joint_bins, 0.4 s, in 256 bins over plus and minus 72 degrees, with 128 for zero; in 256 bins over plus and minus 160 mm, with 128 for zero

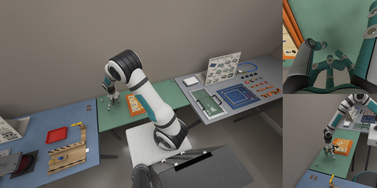R joints -30 43 102 -2 35 2, 520 261 65, 0 -3 -100, 87 50 -1, 33, tips 0 -25 146, 112 -37 129, 14 19 147, -14 20 147, 20 7 93. Torso joints 753. Base. Camera 10 167 867, 53 -17 -83, -30 -95 0

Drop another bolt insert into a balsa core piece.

119 148 89 131 147 145 53 128 128 128 128 128 128 128 128 128 128 128 128 128 128 128 128 128 128 128
